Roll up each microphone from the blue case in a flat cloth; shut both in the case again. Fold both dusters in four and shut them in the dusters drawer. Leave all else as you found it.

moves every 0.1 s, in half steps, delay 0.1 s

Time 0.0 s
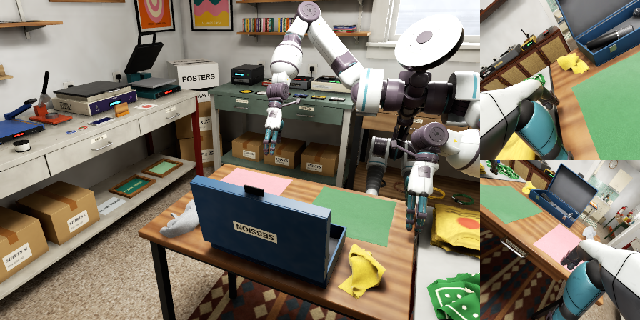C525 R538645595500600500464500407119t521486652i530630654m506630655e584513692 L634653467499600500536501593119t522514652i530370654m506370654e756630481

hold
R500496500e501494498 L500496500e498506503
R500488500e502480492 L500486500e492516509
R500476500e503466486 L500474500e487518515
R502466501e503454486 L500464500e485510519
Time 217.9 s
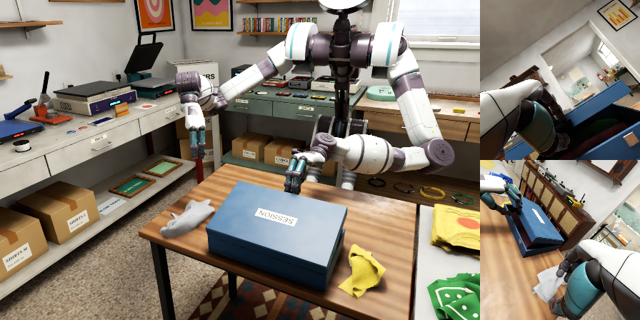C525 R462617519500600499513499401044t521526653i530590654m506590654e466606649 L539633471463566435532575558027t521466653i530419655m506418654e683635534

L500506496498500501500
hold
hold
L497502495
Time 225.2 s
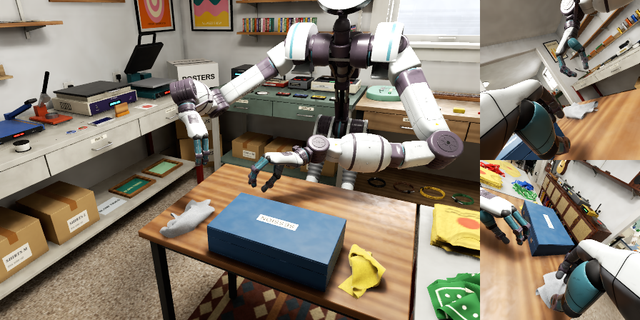C525 R463625517500600499535499406033t521532653i530586654m506585654e467608645 L515644505442577473570564533040t521472653i530412655m506412654e680622521

R505538488502466499500t500500501i500500501m500499500
R506536486502468499500t500499500i500501500
R506536486500468500500t500505499i500496499m500498500
R506536486500468500500t500498500i500499500m500501500
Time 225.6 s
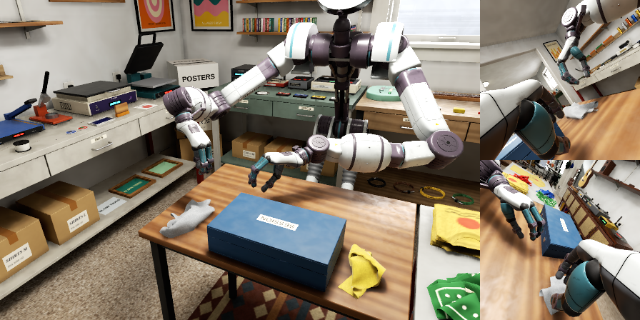C525 R464632514500600500555500417030t522534653i530585654m506584654e469609639 L515644505442577472570564533040t521472653i530412655m506412654e680622521

R507538487500468500500
R504536487500468500500
R504536487501468502500
R504538487503468501500
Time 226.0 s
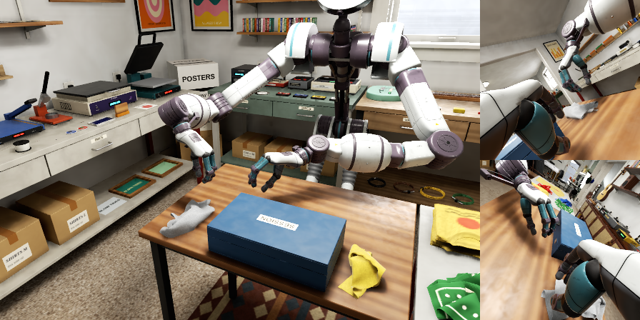C525 R466639511500600499573499432031t521532653i530584654m506585654e471609632 L515644505442577472570564533040t521472653i530412655m506412654e680622521

R504536487500468500500
R504538487500468500500
R503540487500470500500
R501542488501474502500
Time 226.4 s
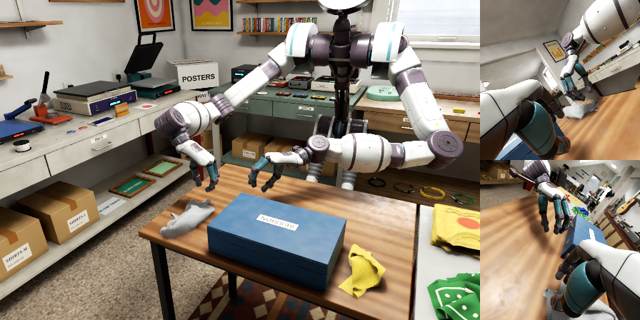C525 R466647509500600499586499450032t521532653i530584654m506585654e474609624 L515644505442577472570564533040t521472653i530412655m506412654e680622521

R501544493501480502500
R502540495501486502500
R501530497500492500500
R502520499
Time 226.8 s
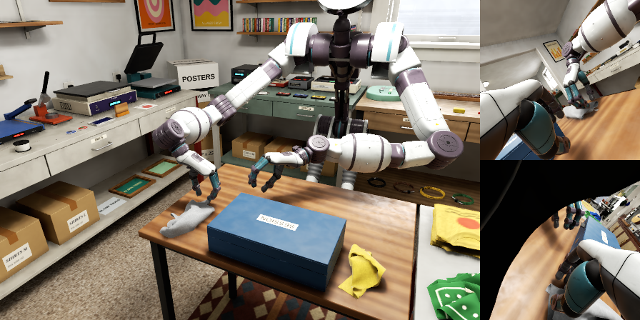C525 R466655507500600500592500461032t521532653i530584654m506585654e476609617 L515644505442577472570564533040t521472653i530412655m506412654e680622521

R500510500
hold
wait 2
R500502500
R500504500
